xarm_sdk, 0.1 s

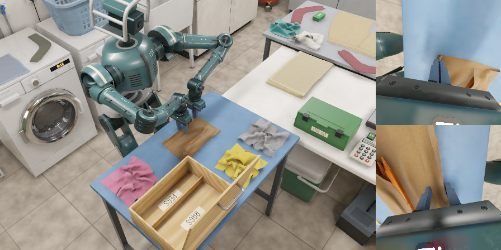R 295 57 818, 5 1 -100, -100 3 -5, 35. L 279 180 825, 0 -1 -100, 100 -1 0, 2. Base. Camera 1140 -798 2084, -48 51 -72, 75 66 -4
right.set_servo_cartesian([294.8, 57.3, 818.1, -177.3, 0.4, -91.4])
right.set_gripper_position(272)
left.set_servo_cartesian([279.0, 179.9, 824.6, -179.7, 0.4, 89.3])
left.set_gripper_position(15)
base.move(0.0, 0.0, 0.0)

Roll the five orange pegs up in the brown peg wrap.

right.set_servo_cartesian([287.0, 57.8, 816.8, -177.3, 0.4, -91.4])
left.set_servo_cartesian([278.9, 179.9, 824.6, -179.7, 0.4, 89.3])
left.set_gripper_position(0)
base.move(-0.2, -0.1, 0.0)
